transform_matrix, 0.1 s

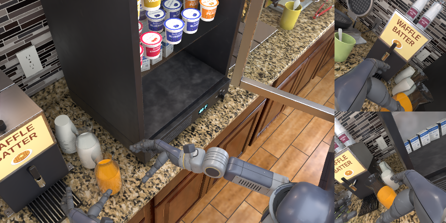R 508 272 199, 40 82 -41, 90 -43 1, 96, tips 15 -12 123, 21 106 124, 4 106 125, -13 107 122, -28 104 102. L 545 439 193, 65 -70 -28, -73 -68 0, 96, tips 15 12 123, 21 -106 124, 4 -106 125, -13 -107 122, -28 -104 102. Camera 118 587 1051, 43 -48 -77, -73 -69 2
right matrix: 0.166 0.903 0.397 0.508 0.379 -0.430 0.819 0.272 0.910 0.014 -0.414 0.199; gripper: 0.096; thumb: 0.015 -0.012 0.123; index: 0.021 0.106 0.124; middle: 0.004 0.106 0.125; ring: -0.013 0.107 0.122; little: -0.028 0.104 0.102
left matrix: 0.195 -0.732 0.653 0.545 -0.206 -0.681 -0.703 0.439 0.959 0.003 -0.283 0.193; gripper: 0.096; thumb: 0.015 0.012 0.123; index: 0.021 -0.106 0.124; middle: 0.004 -0.106 0.125; ring: -0.013 -0.107 0.122; little: -0.028 -0.104 0.102

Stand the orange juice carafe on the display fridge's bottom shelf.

right matrix: 0.145 0.887 0.439 0.526 0.299 -0.462 0.835 0.282 0.943 0.010 -0.332 0.193
left matrix: 0.140 -0.695 0.705 0.551 -0.134 -0.719 -0.682 0.446 0.981 0.001 -0.193 0.183
